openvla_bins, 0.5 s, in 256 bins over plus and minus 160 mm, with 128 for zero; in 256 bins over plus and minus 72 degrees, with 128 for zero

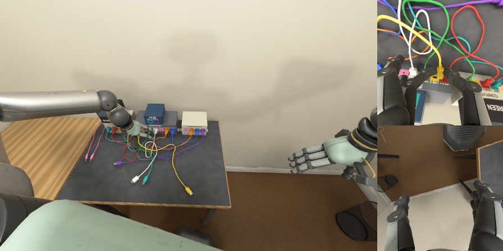R 414 139 449, 0 67 74, -97 -19 17, 126, tips 0 -75 145, 23 74 147, 0 74 147, -23 74 147. L -274 56 774, 1 41 91, -100 7 -2, 10, tips 0 15 144, 23 -77 145, 0 -13 146, -23 -78 145. Base. Camera 703, 0 -67 -75

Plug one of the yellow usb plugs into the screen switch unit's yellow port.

128 128 128 128 128 128 255 128 128 128 128 128 128 128 128 128 128 128 128 134 126 164 128 135 136 0 128 130 129 128 128 128 128 124 131 128 129 129 128 128 128
